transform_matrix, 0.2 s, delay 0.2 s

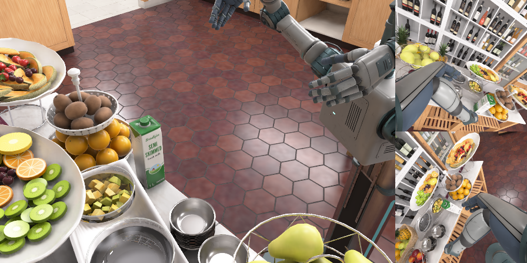R 456 -199 466, 35 81 -48, 64 -58 -50, 93, tips 15 -10 122, 21 103 119, 4 105 123, -13 105 119, -28 101 98. L 387 166 463, 62 -64 -45, -70 -71 6, 93, tips 15 10 122, 21 -103 119, 4 -105 123, -13 -106 119, -28 -102 98. Camera 824 726 833, -22 -75 -62, -96 29 0
right matrix: 0.680 0.645 0.349 0.456 0.133 -0.577 0.806 -0.199 0.721 -0.502 -0.478 0.466; gripper: 0.093; thumb: 0.015 -0.010 0.122; index: 0.021 0.103 0.119; middle: 0.004 0.105 0.123; ring: -0.013 0.105 0.119; little: -0.028 0.101 0.098
left matrix: 0.362 -0.699 0.617 0.387 -0.281 -0.712 -0.643 0.166 0.889 0.060 -0.454 0.463; gripper: 0.093; thumb: 0.015 0.010 0.122; index: 0.021 -0.103 0.119; middle: 0.004 -0.105 0.123; ring: -0.013 -0.106 0.119; little: -0.028 -0.102 0.098

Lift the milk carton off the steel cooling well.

left matrix: 0.342 -0.718 0.606 0.408 -0.278 -0.693 -0.665 0.156 0.898 0.059 -0.437 0.452
